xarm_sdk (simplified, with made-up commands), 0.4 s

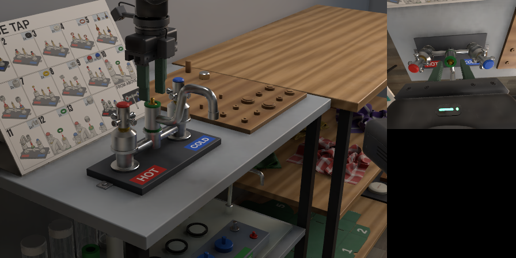R 171 607 148, 0 0 -100, 71 -71 0, 43. Base. Camera -925 768 546, 89 -20 -40, -21 -98 1
arm.set_servo_cartesian([171.1, 606.9, 147.7, 180.0, -0.3, 44.9])
arm.set_gripper_position(332)
base.move(0.0, 0.0, 0.0)

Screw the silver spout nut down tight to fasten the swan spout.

arm.set_servo_cartesian([248.2, 569.7, 183.7, 179.9, -0.1, 72.9])
base.move(0.0, -0.1, 0.0)
